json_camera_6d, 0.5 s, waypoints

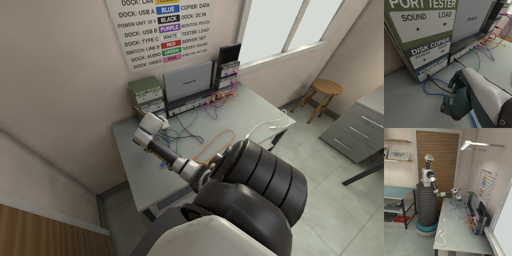R -201 2 817, -43 47 77, 52 -56 64, 10, tips 18 29 107, 18 64 108, 6 43 74, -10 40 66, -21 39 59. Base. Head -56 48. Camera 1496, 1 -66 -75
{"arm": {"position": [-0.201, 0.002, 0.817], "rotation": [-0.734, -0.679, 0.003, 0.523, -0.562, 0.640], "gripper": 0.010, "thumb": [0.018, 0.029, 0.107], "index": [0.018, 0.064, 0.108], "middle": [0.006, 0.043, 0.074], "ring": [-0.010, 0.040, 0.066], "little": [-0.021, 0.039, 0.059]}, "base": [0.000, 0.000, 0.000], "head": [-0.978, 0.841]}

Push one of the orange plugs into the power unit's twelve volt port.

{"arm": {"position": [-0.189, 0.026, 0.804], "rotation": [-0.876, -0.300, -0.377, -0.069, -0.696, 0.715], "gripper": 0.009, "thumb": [0.018, 0.029, 0.107], "index": [0.018, 0.065, 0.108], "middle": [0.006, 0.043, 0.074], "ring": [-0.010, 0.041, 0.065], "little": [-0.021, 0.039, 0.059]}, "base": [0.000, 0.000, 0.000], "head": [-0.978, 0.841]}
